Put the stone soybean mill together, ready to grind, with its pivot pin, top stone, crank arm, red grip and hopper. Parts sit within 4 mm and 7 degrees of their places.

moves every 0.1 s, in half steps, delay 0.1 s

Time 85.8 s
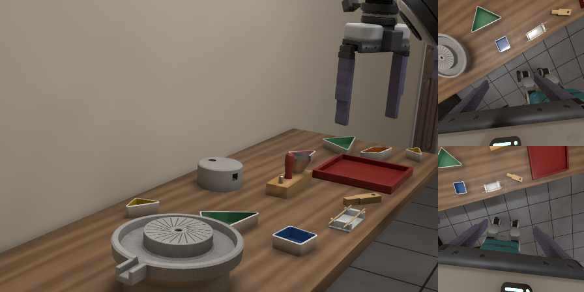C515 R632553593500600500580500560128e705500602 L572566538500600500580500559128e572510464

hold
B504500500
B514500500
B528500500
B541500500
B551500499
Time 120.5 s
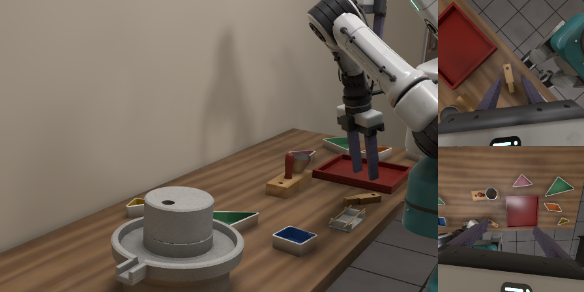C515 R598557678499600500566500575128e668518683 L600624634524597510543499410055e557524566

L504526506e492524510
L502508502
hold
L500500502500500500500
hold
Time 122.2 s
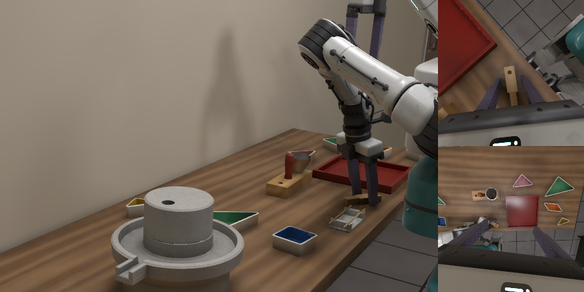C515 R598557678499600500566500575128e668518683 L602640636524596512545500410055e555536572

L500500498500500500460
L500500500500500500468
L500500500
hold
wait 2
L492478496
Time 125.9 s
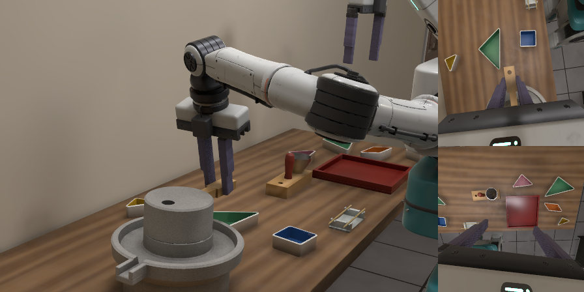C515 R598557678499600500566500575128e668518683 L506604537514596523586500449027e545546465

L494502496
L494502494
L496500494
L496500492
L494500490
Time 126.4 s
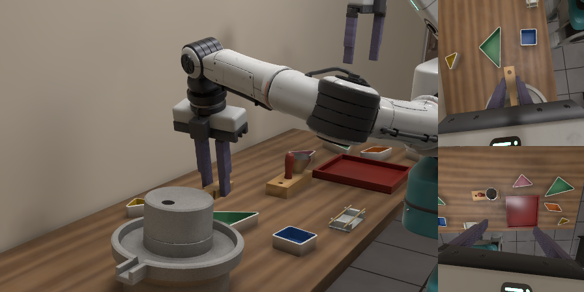C515 R598557678499600500566500575128e668518683 L504604535514596524586500449027e545547464

L494500490
L494500490
L494500490
L494500490
L494500490
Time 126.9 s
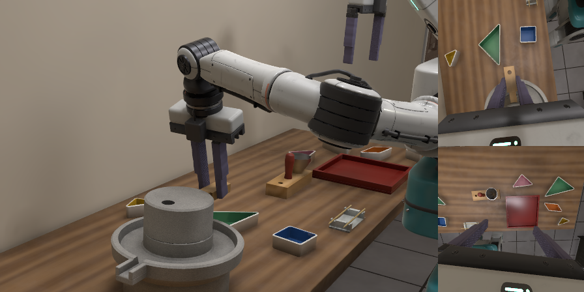C515 R598557678499600500566500575128e668518683 L503604532514596524586500449027e545548463

L494500492
L494500492
L494500490
L494500490
L494500490
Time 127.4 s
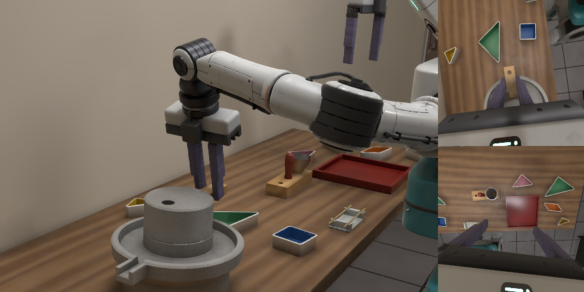C515 R598557678499600500566500575128e668518683 L501604530514596524586500449027e546548462

L494498492
L494498492
L494500490
L494500492
L498500496
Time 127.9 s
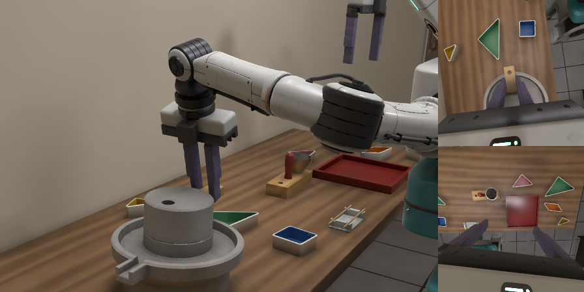C515 R598557678499600500566500575128e668518683 L500604527514596524586500449027e546549462

hold
hold
L500500500500500500517
hold
hold
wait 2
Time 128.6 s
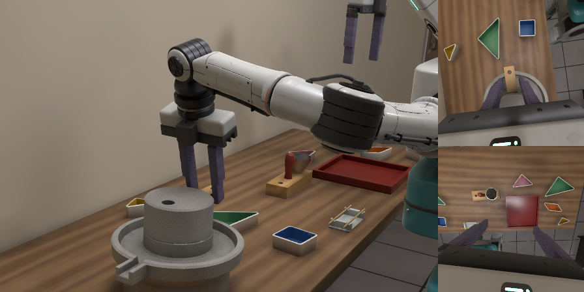C515 R598557678499600500566500575128e668518683 L499604527514596523586500449044e546549462

hold
L500478500
L500456504
L497450526
L494452552500500500493
L495450578500502500500e474448553
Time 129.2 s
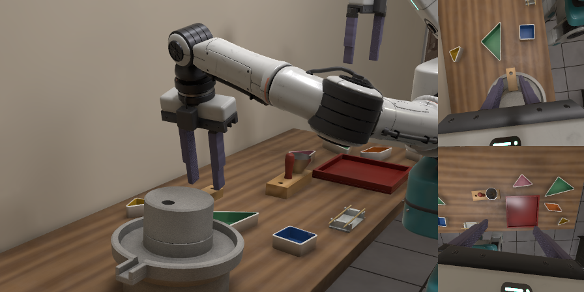C515 R598557678499600500566500575128e668518683 L499597529514596524586500449044e545546464

L497450596502504500500
L502454606502504498500
L506462612504504498500
L512468614504504498500
L518474613504506498500
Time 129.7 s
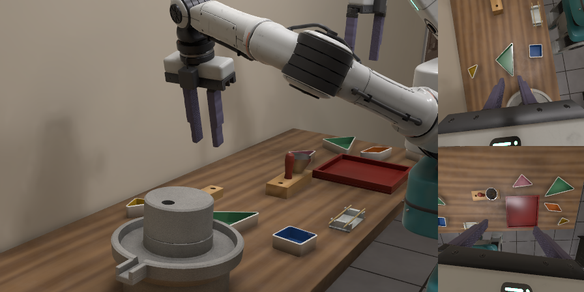C515 R598557678499600500566500575128e668518683 L499584556516596524584500446037e537533483

L524480615506506498500
L528486613506504498500e489478580
L534494611504506498500
L538500611504506500500
L542508610504504498500
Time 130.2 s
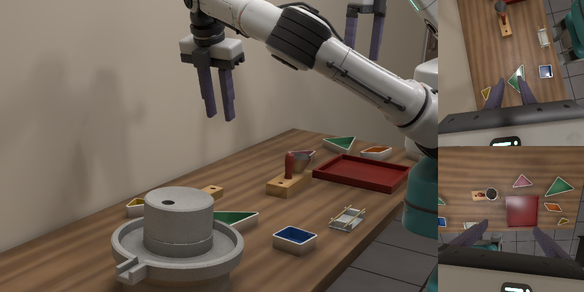C515 R598557678499600500566500575128e668518683 L506579587519595526581500442037e532527507

L546514606504506498500
L550520604504506498500
L556526602504504498500
L559534596504506498500
L561538592506506498500
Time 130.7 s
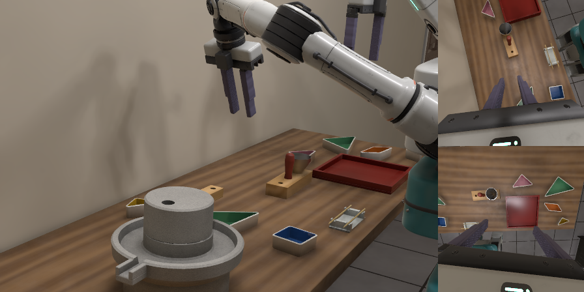C515 R598557678499600500566500575128e668518683 L520583617522594527578500438037e533528529

L563544588506504498500
L567550582504504498500
L569554578504506498500e520518563
L567558572504506498500
L566564564502504498500
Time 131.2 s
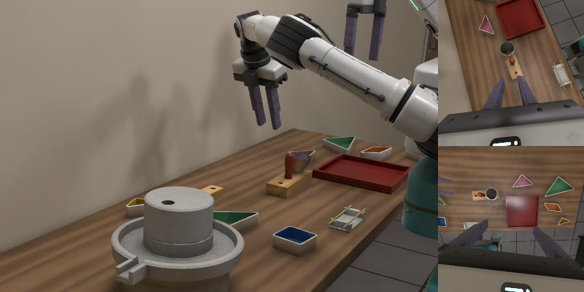C515 R598557678499600500566500575128e668518683 L538596641526592529574500433037e537533548

L562566556502502498500
L545556540
L527540521
L512520508502500500500
L504506502
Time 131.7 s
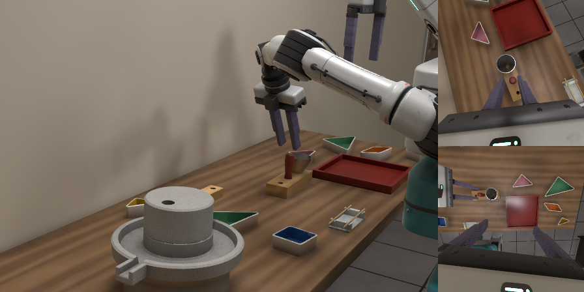C515 R598557678499600500566500575128e668518683 L553612654528591529573500432037e541541560

hold
hold
L502520500
L504542498
L502548498
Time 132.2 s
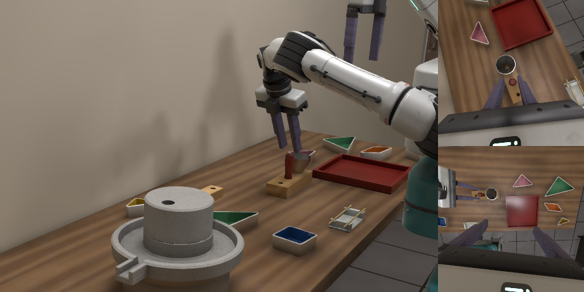C515 R598557678499600500566500575128e668518683 L553615655528591530573500432037e541542560

L500540500
L500524500
hold
hold
L500498500500500500463
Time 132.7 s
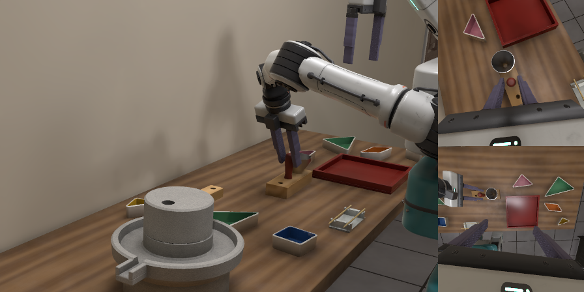C515 R598557678499600500566500575128e668518683 L554623654528591530573500432037e540546561

hold
hold
hold
hold
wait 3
L500478500
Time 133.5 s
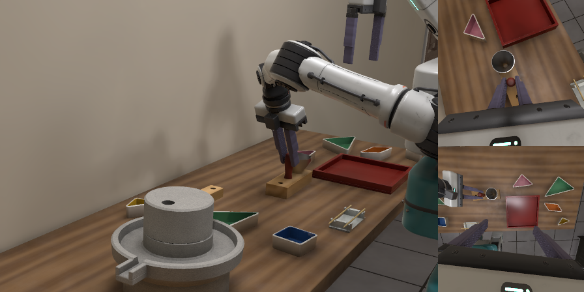C515 R598557678499600500566500575128e668518683 L554623654528591530573500432024e540546561

L500454500
L496446492
L493446480
L482442453
L470438429
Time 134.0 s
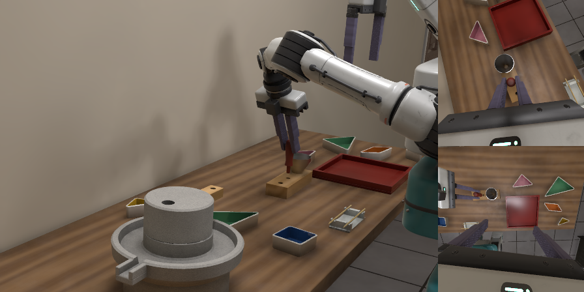C515 R598557678499600500566500575128e668518683 L553612652528591530573501432024e540540558

L463440411
L461442403
L459444401
L460448399
L458454396
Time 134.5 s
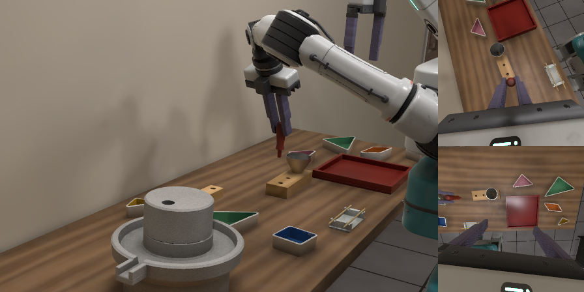C515 R598557678499600500566501575128e668518683 L543595628527591531573501432024e533530533

L458456396
L456460394
L456464392
L456468390
L454472390e515504420
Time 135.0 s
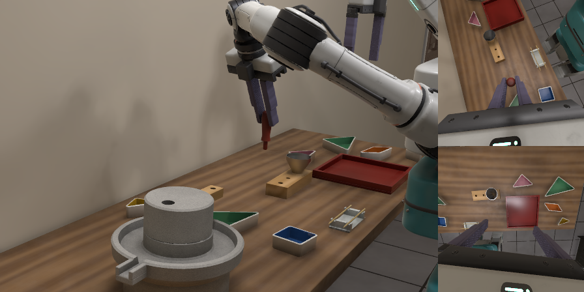C515 R598557678499600500566501575128e668518683 L531583599528591531573501432024e532528506

L454476390
L454478388
L452484388
L452490388
L452496386
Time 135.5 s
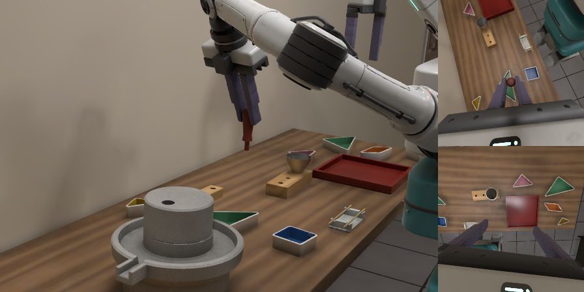C515 R598557678499600500566501575128e668518683 L519577569528591531573501432024e536532485

L452502388
L454512390e517522459
L456520398e517520465
L469526425
L480528453
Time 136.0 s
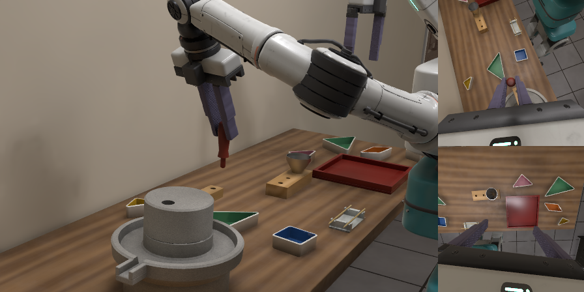C515 R598557678499600500566501575128e668518683 L506578539528591531573501432024e541540471

L489518478
hold
hold
hold
L500502500
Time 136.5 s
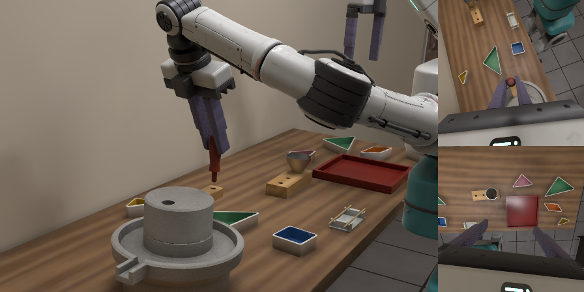C515 R598557678499600500566500575128e668518683 L503582532528591530573500431024e542542469

L500506500
L498510502
L498512502
L500510500
L500510500
